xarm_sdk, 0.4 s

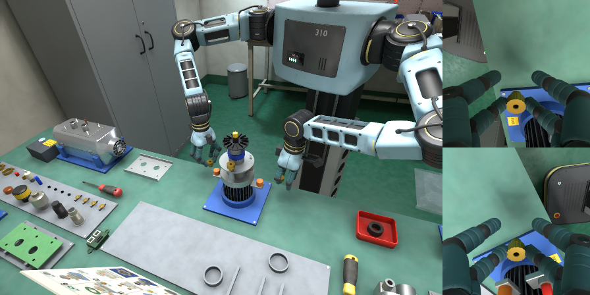R 423 -178 85, 2 8 -100, -99 10 -1, 35, tips 19 -25 131, 19 26 131, -19 17 130, -19 -17 130. L 306 91 85, 3 -8 -100, 95 32 0, 34, tips 18 25 131, 19 -25 131, -19 -17 130, -19 17 131. Base. Camera 825 423 693, -49 -62 -61, -75 66 -8
right.set_servo_cartesian([423.0, -178.1, 85.2, -179.6, 4.8, -95.9])
right.set_gripper_position(263)
right.move_thumb(18.5, -25.1, 131.2)
right.move_index(18.6, 25.8, 130.9)
right.move_middle(-18.6, 16.7, 129.6)
right.move_ring(-18.6, -16.8, 130.1)
left.set_servo_cartesian([306.5, 90.8, 84.8, -180.0, 4.9, 108.7])
left.set_gripper_position(260)
left.move_thumb(18.4, 25.3, 131.3)
left.move_index(18.6, -25.1, 131.0)
left.move_middle(-18.6, -17.0, 130.2)
left.move_ring(-18.6, 16.7, 130.8)
base.move(0.0, 0.0, 0.0)

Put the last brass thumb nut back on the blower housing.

right.set_servo_cartesian([415.5, -154.6, 189.3, -179.9, 4.7, -95.9])
right.set_gripper_position(266)
right.move_thumb(18.5, -25.2, 131.2)
right.move_index(18.6, 26.0, 131.0)
right.move_middle(-18.6, -3.9, 119.8)
right.move_ring(-18.6, 4.1, 120.2)
left.set_servo_cartesian([317.1, 69.2, 187.7, -179.9, 4.3, 123.7])
left.set_gripper_position(262)
left.move_thumb(18.4, 25.4, 131.3)
left.move_index(18.6, -25.4, 131.1)
left.move_middle(-18.6, 4.3, 121.2)
left.move_ring(-18.6, -5.0, 121.6)
base.move(-0.2, 0.0, 0.0)
